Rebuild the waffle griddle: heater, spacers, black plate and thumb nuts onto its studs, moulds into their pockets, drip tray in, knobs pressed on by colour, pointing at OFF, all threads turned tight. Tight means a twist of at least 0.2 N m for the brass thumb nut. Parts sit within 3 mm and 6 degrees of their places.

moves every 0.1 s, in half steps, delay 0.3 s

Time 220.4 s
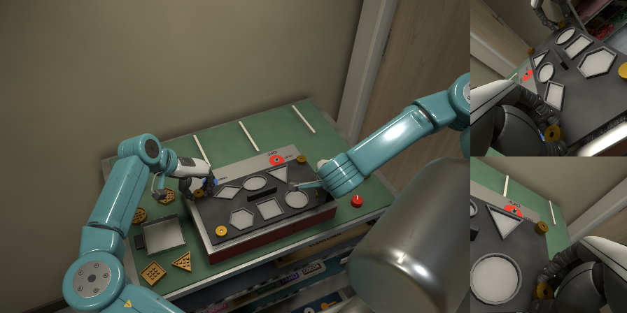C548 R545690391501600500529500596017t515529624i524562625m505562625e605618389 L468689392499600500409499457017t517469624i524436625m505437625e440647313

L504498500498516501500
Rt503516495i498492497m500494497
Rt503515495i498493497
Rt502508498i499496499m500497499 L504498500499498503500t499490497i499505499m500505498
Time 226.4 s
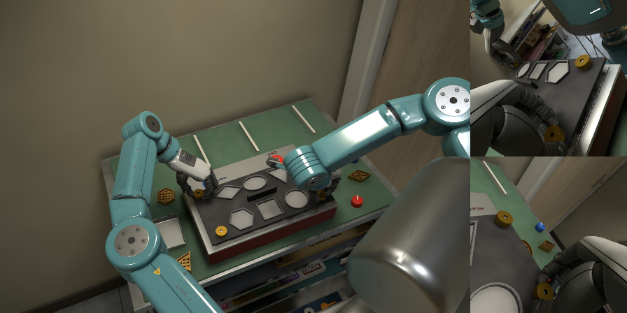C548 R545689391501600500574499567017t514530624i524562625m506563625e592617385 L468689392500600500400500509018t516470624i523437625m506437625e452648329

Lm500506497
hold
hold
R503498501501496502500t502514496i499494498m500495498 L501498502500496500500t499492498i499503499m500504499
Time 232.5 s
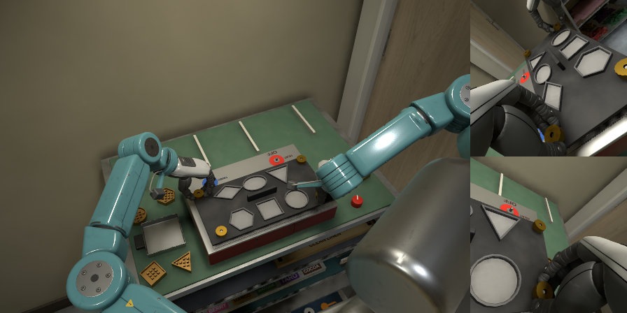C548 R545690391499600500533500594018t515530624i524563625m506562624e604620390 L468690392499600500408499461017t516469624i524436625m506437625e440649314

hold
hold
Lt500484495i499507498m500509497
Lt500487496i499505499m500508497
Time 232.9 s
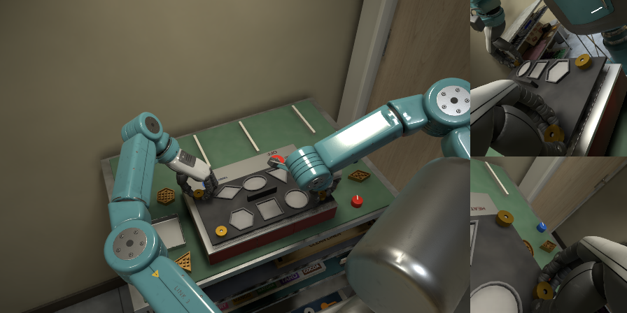C548 R545690391500600501573500568017t514530624i524563625m506563624e593619386 L468690392500600501400500509017t515469624i524437625m506437625e451649329

L501500502
L501500504
hold
Lt500486496i499506498
Lt500484495i499507498m499509497
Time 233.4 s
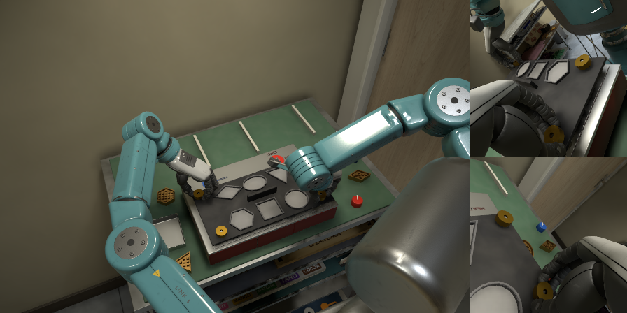C548 R545690391500600501573500568017t515530624i524563625m506563624e593619386 L468690392500600500400500509018t514470624i524437625m507437625e452649330

Lt500482494i499508497m499510496
R501500502500500500500 Lt500480494i498509498
hold
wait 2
R501500502497498499500t503516495i499493498m500495498 L503500503500496500500t500484495i499507498m500508497
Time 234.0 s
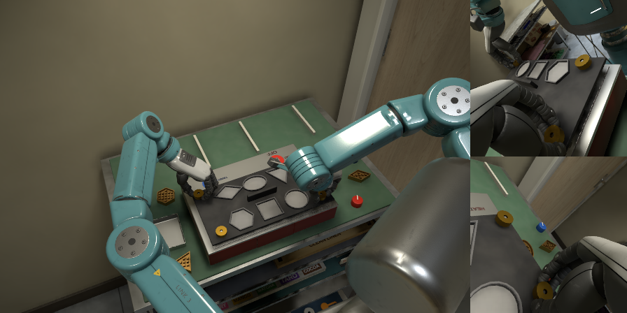C548 R545690391500600501573500568017t515530624i524563625m506563624e593619386 L468690392500600500400500509017t514469624i524437625m506437625e452649330

R501500504495488498500t501506498i500497499m500498499 L503500503502486499500t500494498i500503499m500503499
R501500504495450498500t500499500i500501500m500501500 L503500503503450501500t500501500i500499500m500499500
R501500504497412499500t500499500 L501500504500412500500t500501500i500498500
R501500502498392501500t500499500i500503500m500502500e576490514 L501500502502392499500t500501500i499498500m500498500e433496404
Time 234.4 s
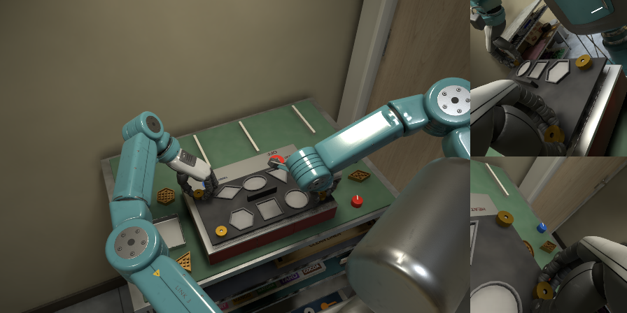C548 R545690391499600501573500569018t515530624i524563625m506563624e593618386 L468690392500600500400500508017t514469624i524437625m506437625e452649330

R502500499498390501500t499499500i500503500m500503500 L500500500501388497500t500501500i499498500m500497500
R504500499499394498500i500503500 L501500497501394497500t501504500i500495500m500495500
R502500499500400500500e594514511 L502500499501402497500t502503500i500495500
R500502500500406500500t499500499 L502500499501408497500t502503500i500497500
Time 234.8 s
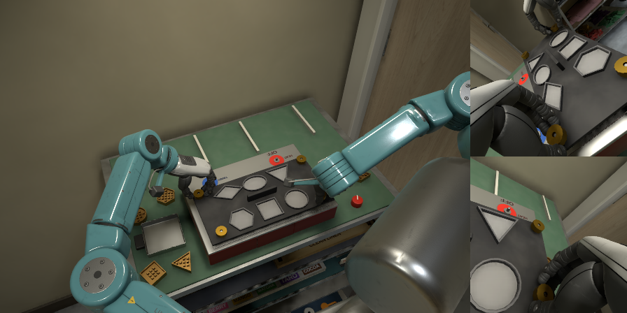C548 R545690391500600499518501598023t516526624i524565625m506564624e603617388 L468690393498600500415499447022t513473625i524435625m506436625e441649316

R502500499500408500500 L502500499501408497500t501501500
R503502501498408501500t500499500m500501500 L502500499502408499500
R501500502498408501500i500501500e573526496 L500500500502408499500t500499500e506494517
R501500502498410501500m500502501e552512491 L499500503502408499500
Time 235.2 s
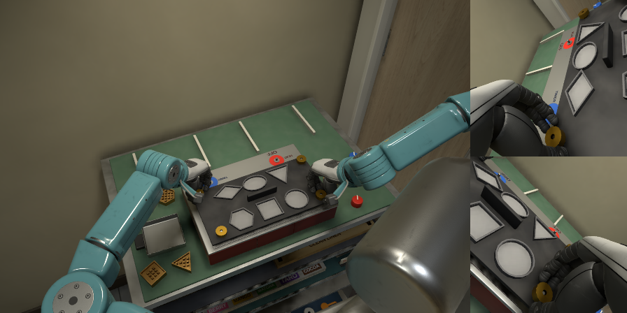C548 R545690391501600500449501586026t515526624i524567625m506567624e622619391 L469690393499600500470500405030t515476625i524431625m506431625e436645303

R500500500500414500500 L499500503501412497500
R498500501501418502500 L501500502500416500500
R498500501499418503500e511564517 L500500500500418500500
R499500503500414500500e495590526 L498500501500412500500e541480563
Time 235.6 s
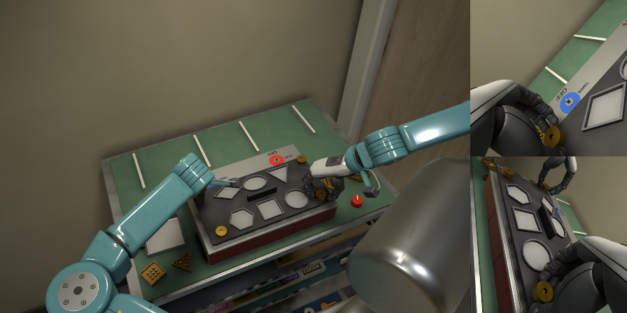C548 R545690391501600499407501537028t514525624i524568625m506568625e638625390 L469690393500600501534501406030t515475625i524431625m506431625e437642306

R503502501500406500500i500501501 L498500501500406500500e552478570
R502502499500398500500 L501502502500400500500e562476573
R499500498501392502500 L503502501499396498500e573458568
R497500499499416503500 L500500500500418500500e561460547
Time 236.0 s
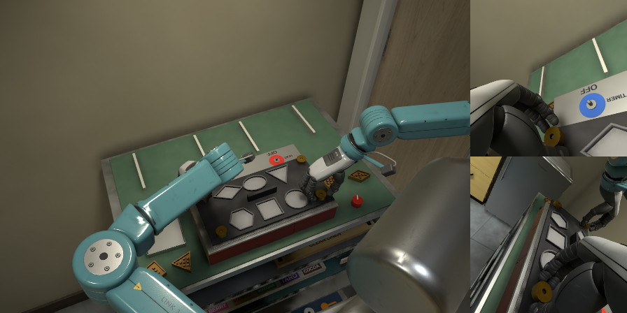C548 R545690391501600499403501478028t514525624i524568625m506568625e640637394 L469690392500600500583500444029t515475625i524431625m506431625e444639318

R498500501498460501500e466516507 L498498501501460502500
R500500500502490499500
L502500499500500500500
Ri500498500m500499500 Lt500499500m500501500
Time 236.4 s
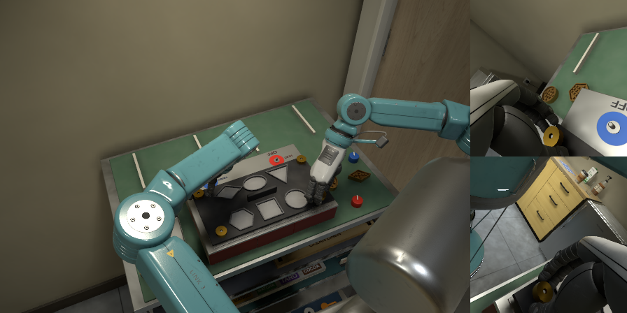C548 R545690391500600498435499424029t515525624i524569626m506568625e628645397 L469690393500600500600500503029t515475624i524431625m506431625e457632331

R500502500t501505500i500494500m500495500 L500500500t500495500i500505500m500505500
R499502498502500499500i500494500 L499500498499500498500e501490497
R499500498502502499500i500494500m500495500 Lt500495500i500505500m500505500e502484495
R500502500502504499500t500499500i500498499m500499500 L500500500500504500500t500499500i500501500m500501500
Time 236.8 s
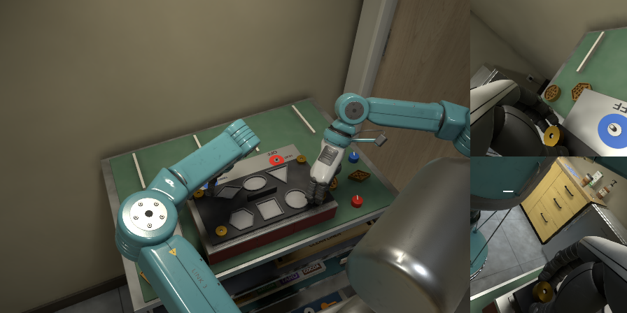C548 R545690391500600499436500423028t515525624i524568626m506568625e627646398 L469689393499600500600501505028t515475624i524431625m506432625e458632332

R500502500502532499500t501508498i499495498m500497498 L500500500500532500500t501492498i499503499m500504498e487484482
R501502502502574499500t501516495i499492497m500493497 L498502501500574500500t501484495i499507498m500507497
R501500502501596502500t502521493i498490497m500491496 L500500500500596500500t502480493i499509497m500509496
R500500500501596502500e556452479 L500498500500596500500
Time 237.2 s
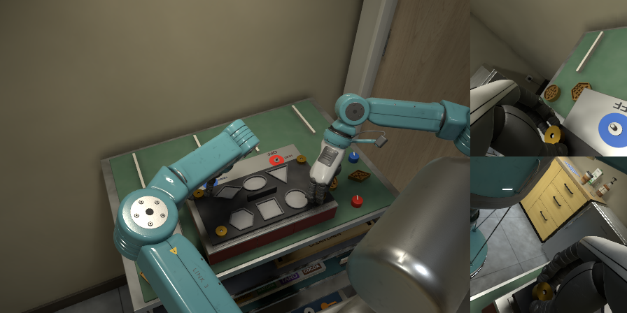C548 R545690391501600500434501425021t515527624i524563626m506564626e627645398 L469689392500600500600500501021t515471625i524435626m506435626e458630331

R500500500499588503500i498490497m499490496 L498498501500586500500t501480493i499509497m499510496
R498500501499564503500 L498498501500564500500
R498500501501540502500t503519494e510474492 L499498503500540500500
R498500501500530500500m500491497 L499498503502528499500
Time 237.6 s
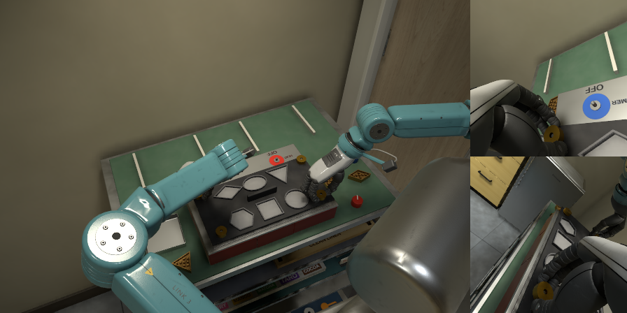C548 R545690391501600501404501473018t514530624i524563625m507563625e638640395 L469690392500600500585500447018t516469624i524437625m506436625e448629320

R498500501500528500500 L498498501502526499500
R501500502500528500500 L499498503500528500500
R500500500500528500500 L499498503499528498500
R500500500500528500500 L499498503499526498500
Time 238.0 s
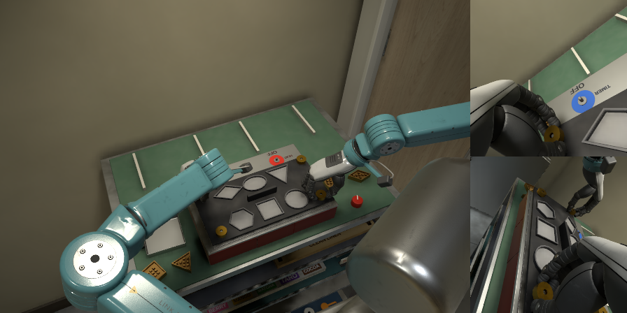C548 R545690391500600500401500511017t515530624i524562625m506562625e641633392 L469690392500600500559500419017t516469624i524437625m505437625e443631312

R500500500500532500500e486480497 L499498503500530500500
R500500500500550500500e477466496 L499498503500550500500
R500500500500572500500 L499498503501572497500t500480493m501509497
R498500501500584500500 L499498503501584497500
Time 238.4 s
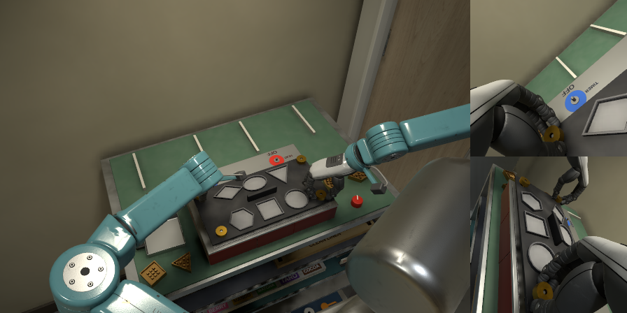C548 R545690391500600501405500531018t515530624i524562625m507563625e640631392 L469690392500600499541499409017t516469624i524437625m505437625e440633308

R498500501498588501500e427474504 L499498503502586499500
R501500502499588503500 L501498502500586500500
R501500502500590500500e408472495 L501498502500590500500
R498500501500594500500 L501500504499594498500e510544537
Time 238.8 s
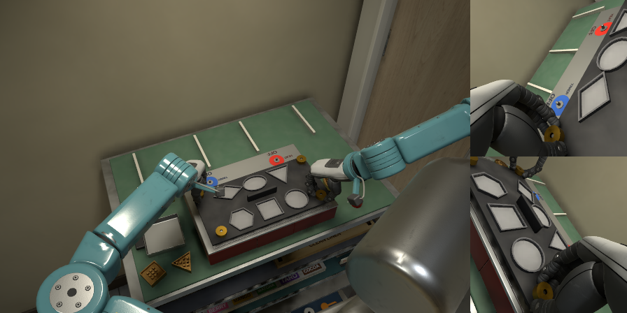C548 R545690391501600501433500574017t515530624i524562625m507563625e632625392 L469690392500600499490499401017t516469624i524437625m507437625e437637302

R498500501500602500500 L501500502499600498500
R501500502500608500500 L501500502499608498500
R501500502500610500500e413504484 L501500504499612498500
R501502502500612500500e417494474 L503500501499614498500
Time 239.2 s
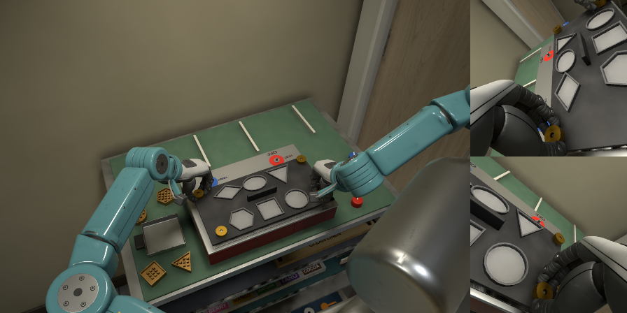C548 R545690391500600500493500600018t515530624i524562625m507563625e614620391 L468690392500600500431500427017t516469624i524437625m507437625e437643306

R500500500500588500500e443486475 L504498500500590500500
R500500500500546500500 L504498500498546501500t498481494
hold
hold
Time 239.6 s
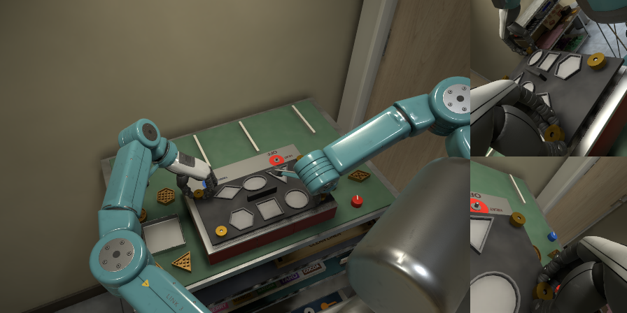C548 R545690391500600501565499576017t514530624i524562625m507563625e596619388 L468690392500600501400500498017t516469624i524437625m507437625e447648324

hold
hold
Rt504519494m499491496
R501502502
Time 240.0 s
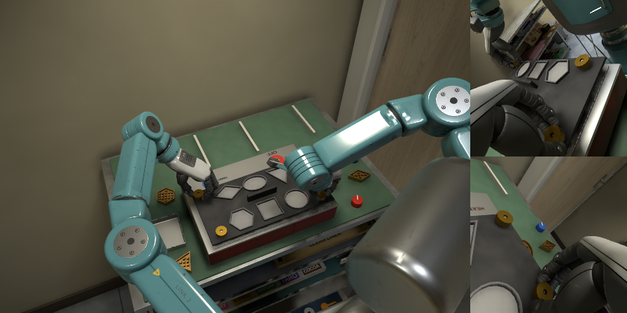C548 R545690391500600501573499568017t515530624i524562625m507563625e592618386 L468690392500600501400500509017t515469624i524437625m507437625e452648329

hold
hold
R501502502500498500500t502510497i499495498m500496498 L504498500497496499500t500490497i499504499m500505498
R501502502500486500500t499500500i501500500m501500500 L505498502497486499500t501500500i500499500m500501500
R501502502498450501500t500499500i500501500m500501500 L505498502497450499500t500501500m500499500e461496455
